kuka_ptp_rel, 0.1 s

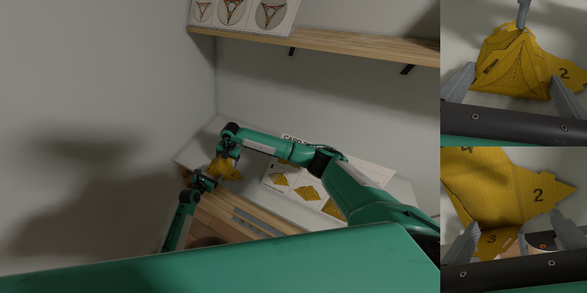R joints 56 27 -73 89 -115 89 93, 576 -99 88, -7 5 -100, -58 -82 0, 92. L joints -7 -4 -20 99 24 -31 147, 553 -22 40, 76 -53 -38, -57 -82 0, 95. Torso joints 769. Base. Head -7 49. Camera 132 -10 737, 65 -8 -75, -12 -99 0

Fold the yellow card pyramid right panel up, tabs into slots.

R: PTP_REL {A1 -1.63, A2 2.35, A3 -0.42, A4 2.25, A5 -1.57, A6 -1.70, A7 0.21}
R: GRIP(110.0)
L: GRIP(86.3)
